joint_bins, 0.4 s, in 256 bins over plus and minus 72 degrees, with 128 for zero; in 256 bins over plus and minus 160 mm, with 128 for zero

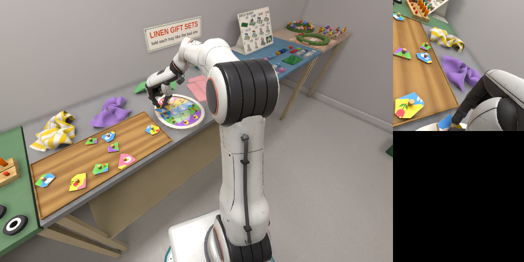R joints 5 20 88 23 73 -106, 671 99 86, 4 6 -100, 45 89 7, 0, tips 22 51 176, 23 79 178, 9 64 89, -14 60 80, -31 59 72. Torso joints 357. Base. Camera 17 132 583, 64 -21 -74, -31 -95 0

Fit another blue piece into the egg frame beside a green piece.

143 150 96 115 157 107 0 128 128 128 128 128 128 128 128 128 128 128 128 128 128 128 128 128 128 128
